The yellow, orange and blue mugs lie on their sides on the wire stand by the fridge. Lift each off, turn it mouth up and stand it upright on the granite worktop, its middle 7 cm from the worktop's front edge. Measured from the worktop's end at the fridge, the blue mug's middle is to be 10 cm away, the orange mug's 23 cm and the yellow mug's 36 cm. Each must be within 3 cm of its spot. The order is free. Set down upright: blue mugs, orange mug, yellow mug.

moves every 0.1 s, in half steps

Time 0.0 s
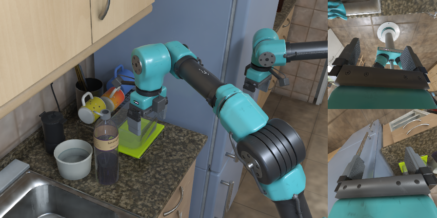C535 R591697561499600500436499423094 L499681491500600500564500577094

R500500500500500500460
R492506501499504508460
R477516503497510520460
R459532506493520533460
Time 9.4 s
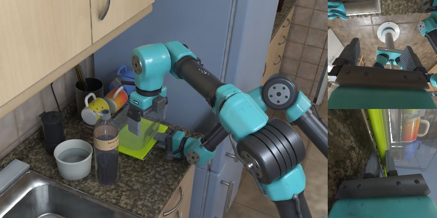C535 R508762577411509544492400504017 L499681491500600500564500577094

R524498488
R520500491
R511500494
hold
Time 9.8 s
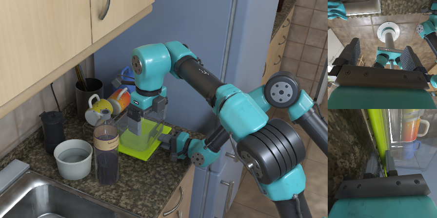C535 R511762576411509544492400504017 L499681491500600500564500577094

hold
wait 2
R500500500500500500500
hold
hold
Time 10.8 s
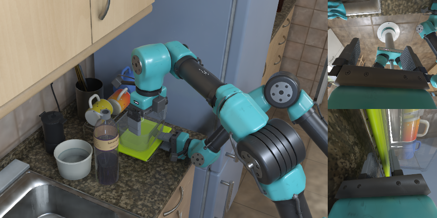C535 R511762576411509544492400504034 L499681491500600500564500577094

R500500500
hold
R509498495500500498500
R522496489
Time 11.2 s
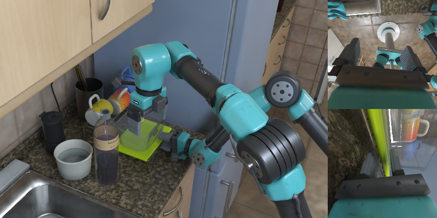C535 R512761575411510544491400504034 L499681491500600500564500577094

R533492483500500498500
R537486481
R535482483
R526484488
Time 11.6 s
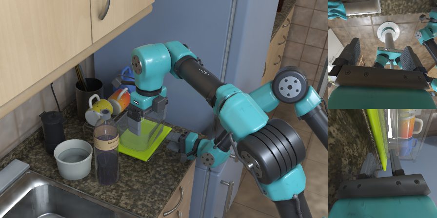C535 R520758571411510544491401504034 L499681491500600500564500577094

R515490492
hold
hold
R506482503485498504540
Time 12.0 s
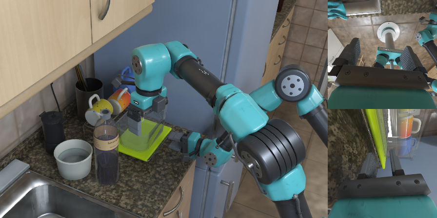C535 R521757570411511544491401505034 L499681491500600500564500577094

R511462506468498509540
R512452514450498512540
R505450523433500514540
R490434537430502518536
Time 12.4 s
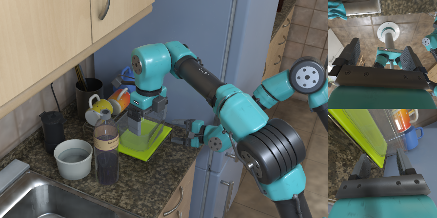C535 R523746574409518537501411545065 L499681491500600500564500577094

R477422543434504518500
R481422542432506518500
R488428537434508518500
R475424543450510521500
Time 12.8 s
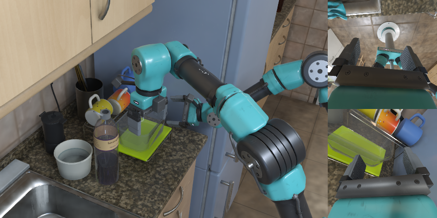C535 R519729583408521532515443581088 L499681491500600500564500577094

R455418554466512525500
R441436568467514527500
R437456577461516528500
R437456577463516531500
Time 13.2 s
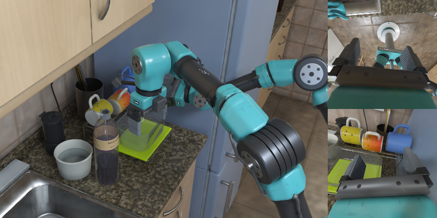C535 R506716598408512537533472590088 L499681491500600500564500577094

R440448572471514532500
R437470567473510528500
R432496562476508527500
R440512549479506521500
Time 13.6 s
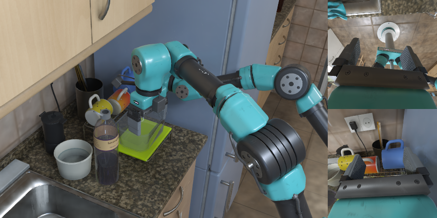C535 R492711613409501542542498591088 L499681491500600500564500577094

R457512532483504516500
R477508517491502509500
hold
hold
hold
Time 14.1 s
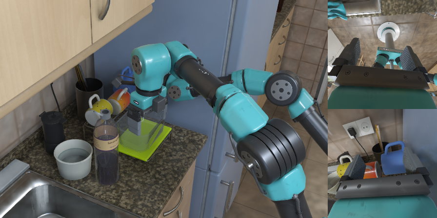C535 R488712616410499543543506590088 L499681491500600500564500577094

R487508518502502500500
R472516538504504499500
R462526551507502495500
R459524554509502493500
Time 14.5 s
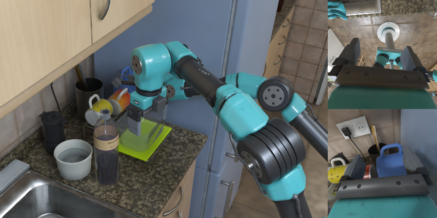C535 R482715622410499544544502590088 L499681491500600500564500577094

R456524548507502495500
R458514534504502499500
R464510525
R471506518
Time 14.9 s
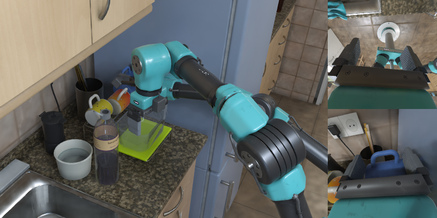C535 R473719631411500545545498589088 L499681491500600500564500577094

R482502509
hold
hold
hold
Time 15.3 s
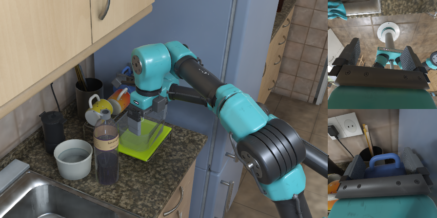C535 R471719632411500545545498589088 L499681491500600500564500577094

R500500500500500500460
R500500500500500500460
R500500500500500500460
R500500500500500500460
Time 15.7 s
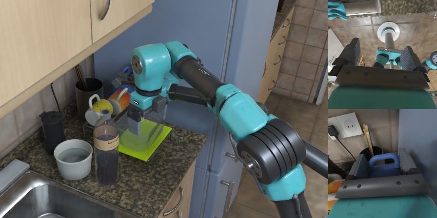C535 R471719632411500545545498589070 L499681491500600500564500577094

R500500500500500500490
R500500500500500500490
R500500500500500500490
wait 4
R504482499
R509460491502502500500
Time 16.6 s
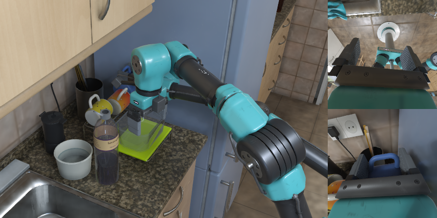C535 R472716632411499546546498589070 L499681491500600500564500577094

R522442477506502499500
R534440465509500495500
R551442455513504494500
R563452445519506493500
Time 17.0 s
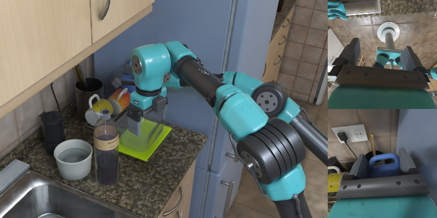C535 R481704623412497548548489587070 L499681491500600500564500577094

R571468436524508490500
R574482426527508484500
R578492417536510479500
R579502411547510473500
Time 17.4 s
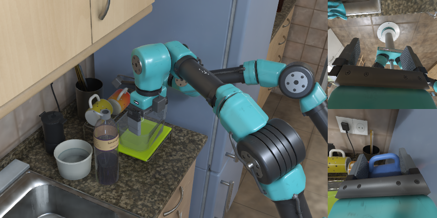C535 R498701607416496554551462577070 L499681491500600500564500577094

R579514407554512466500
R579524411556512464500
R580538415560510463500
R581548419561510459500
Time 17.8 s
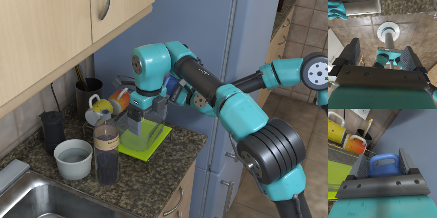C535 R516707588419495559540421547070 L499681491500600500564500577094

R565568435555510460500
R542594454547508461500
R518614474540506466500
R502618486533506469500
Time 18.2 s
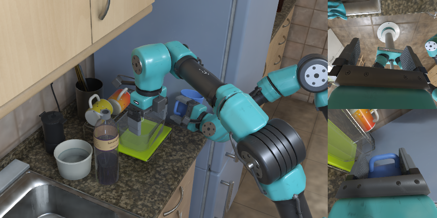C535 R524728579422496562517403515070 L499681491500600500564500577094

R497616493528506474500
R501610496522506477500
R500600498517506484500
R496582499509504493500
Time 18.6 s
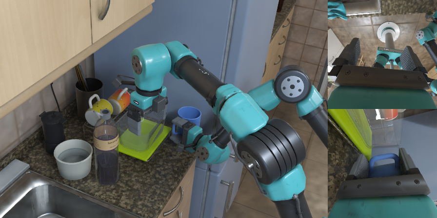C535 R524751578424498565503400499070 L499681491500600500564500577094

R496562499504502499500
R500548500
R500532500
hold
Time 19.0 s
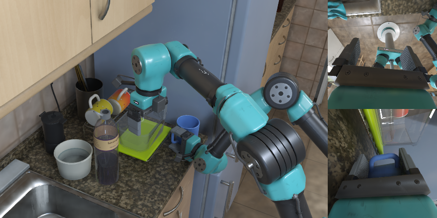C535 R524760578425497566503400498070 L499681491500600500564500577094

R500502500500500498500
hold
hold
R500502500
R500506500
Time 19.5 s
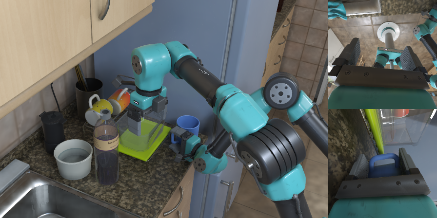C535 R524760578425497566502400498070 L499681491500600500564500577094

R500508500
R500510500
R500510500
R500510500
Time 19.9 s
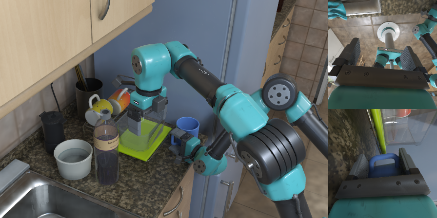C535 R524762578425497566502400498070 L499681491500600500564500577094

R500500500
hold
hold
hold
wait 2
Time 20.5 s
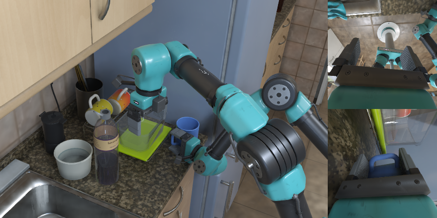C535 R524762578425497566502400498069 L499681491500600500564500577094

R500496500500500500512
R500494500
R500494500
hold
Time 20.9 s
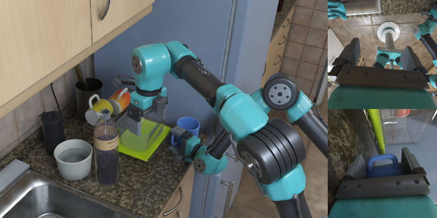C535 R524761578425497566502400498081 L499681491500600500564500577094

hold
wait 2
R503502478
R509500455
R513488441495498503500
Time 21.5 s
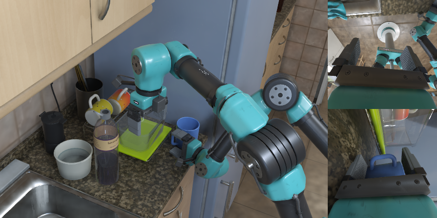C535 R525761572425498566502400499081 L499681491500600500564500577094

R519468444491494509500
R522426463483492520500
R522390487471492530500
R511374506464488537500
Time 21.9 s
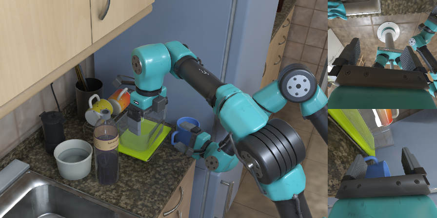C535 R529743566421495562519403516081 L499681491500600500564500577094

R495376519459486542500
R468388538453486543500
R441408552451486541500
R419432564449484539500
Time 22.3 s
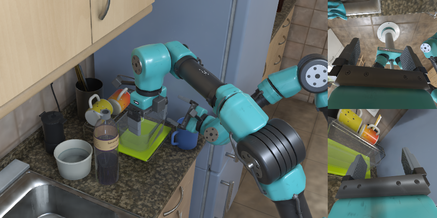C535 R520720575417490555543425551081 L499681491500600500564500577094

R406454569450484533500
R400474568449482527500
R399486563448482522500
R400508559441480517500
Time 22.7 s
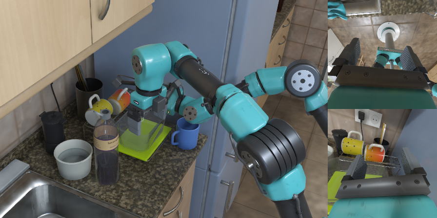C535 R499714589412493547546461580081 L499681491500600500564500577094

R406522548435480512500
R427528537443484505500
R450522523453488501500
R474516512472492500500
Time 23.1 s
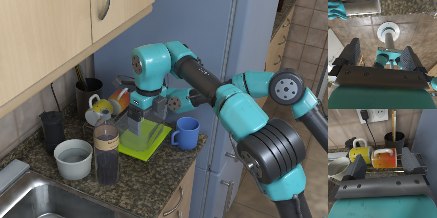C535 R484718596407506537537498593081 L499681491500600500564500577094

hold
hold
hold
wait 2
R476506508499502496500
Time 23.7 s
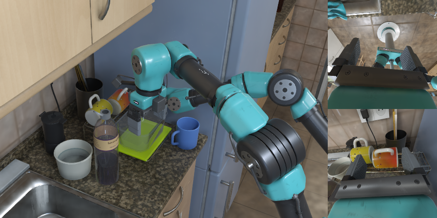C535 R484719596407507536536499593081 L499681491500600500564500577094

R453514517497502491500
R445518518497500491500
R451514519
R457512518
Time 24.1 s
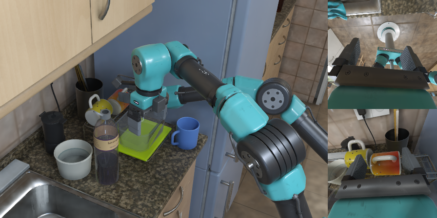C535 R473722600408512536536499593081 L499681491500600500564500577094

R465510515
R481504507
R494502501
hold
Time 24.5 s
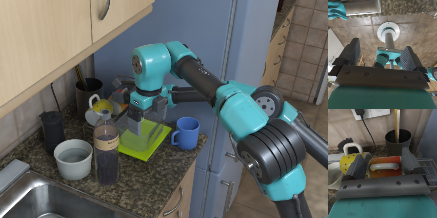C535 R469723601408512536536499593081 L499681491500600500564500577094

hold
R500498500500500500460
R500500500500500500460
R500500500500500500460
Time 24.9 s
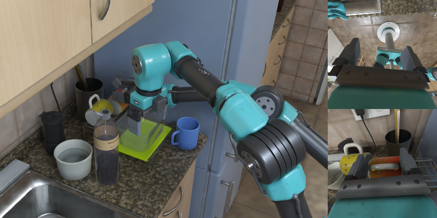C535 R469723601408512536536499593069 L499681491500600500564500577094

R500500500500500500460
R500500500500500500460
R500500500500500500490
R500500500500502500490
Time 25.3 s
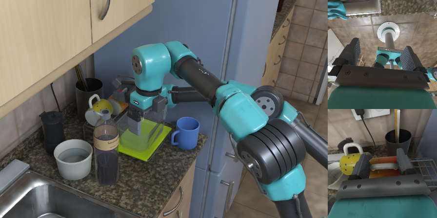C535 R469723601408512536536499593062 L499681491500600500564500577094

R500500500500502500490
hold
hold
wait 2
R504482499
